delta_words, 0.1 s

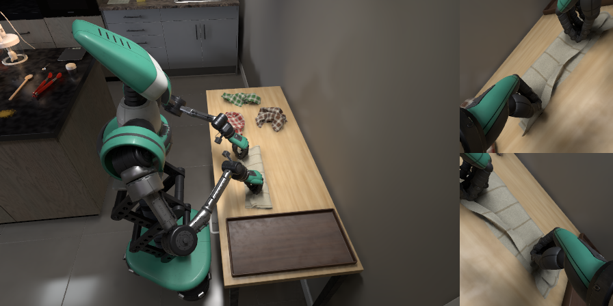R 96 975 766, -1 100 0, 91 1 41, 0, tips 15 46 123, 21 54 125, 4 49 125, -12 47 122, -28 49 110. L 50 981 961, -1 100 -1, -98 -1 22, 0, tips 13 -43 124, 17 -51 126, 4 -49 125, -13 -47 122, -28 -49 109. Base. Camera 1863, 0 70 71, 100 0 0

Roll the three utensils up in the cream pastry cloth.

R down 1t502519492i499489496m500495497r500500500l500500500 L left 1 down 1t505480492i502515494m500505497r500500500l500500500 B500500500
